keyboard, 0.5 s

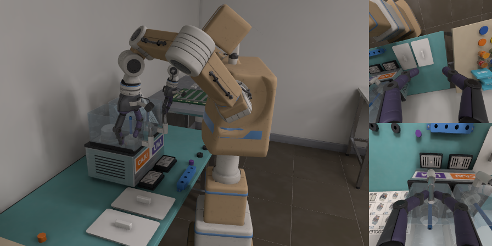R -86 535 1512, -20 98 7, -34 0 -94, 6, tips 0 -10 146, 0 13 146. L -166 394 860, -8 100 4, -50 0 -86, 48, tips 0 33 146, 0 -32 146. Base. Camera 868, 1 37 93, 100 -3 0

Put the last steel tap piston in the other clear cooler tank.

R> f38 x6
